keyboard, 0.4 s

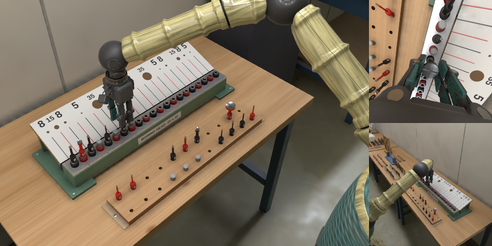R -197 888 927, -1 100 0, -70 -1 72, 32. Base. Camera 1043, 0 70 71, 100 0 0

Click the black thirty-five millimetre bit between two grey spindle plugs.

> d1 w1 z18
